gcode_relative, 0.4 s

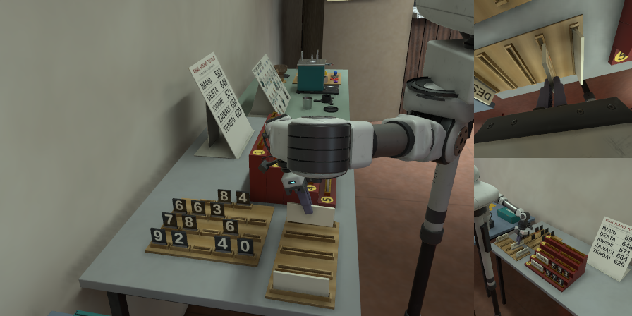R 474 -107 97, -32 10 -94, -28 -96 0, 5. Base. Camera 627 780 664, 3 -90 -43, -100 -1 -4

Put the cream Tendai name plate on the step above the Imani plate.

G91 G1 X-1.0 Y-46.4 Z49.3 A0.0 B-0.2 C-14.8 S0.0
